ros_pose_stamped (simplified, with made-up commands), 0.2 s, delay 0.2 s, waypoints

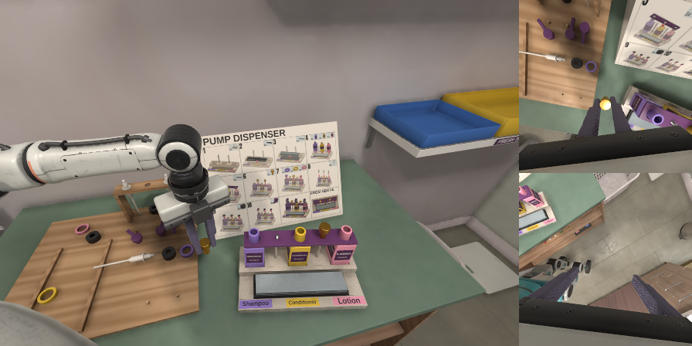R 297 -412 387, 0 0 -100, 0 -100 0, 128. L 367 285 134, 0 1 -100, 86 -51 0, 24. Base. Head 26 38. Camera 148 38 580, 71 34 -62, 44 -90 0
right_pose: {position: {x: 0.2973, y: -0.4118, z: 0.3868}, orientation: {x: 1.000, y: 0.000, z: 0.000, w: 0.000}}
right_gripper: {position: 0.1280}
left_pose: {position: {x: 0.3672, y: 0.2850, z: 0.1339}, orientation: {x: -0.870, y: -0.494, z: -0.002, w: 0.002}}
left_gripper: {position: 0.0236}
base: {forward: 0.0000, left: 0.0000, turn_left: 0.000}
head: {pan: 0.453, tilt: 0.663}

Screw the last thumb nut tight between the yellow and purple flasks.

right_pose: {position: {x: 0.2971, y: -0.4120, z: 0.3867}, orientation: {x: 1.000, y: 0.000, z: 0.000, w: -0.001}}
left_pose: {position: {x: 0.4203, y: 0.2140, z: 0.1945}, orientation: {x: -0.866, y: -0.500, z: -0.002, w: 0.001}}
left_gripper: {position: 0.0087}
base: {forward: 0.0001, left: 0.0000, turn_left: 0.000}
head: {pan: 0.444, tilt: 0.664}
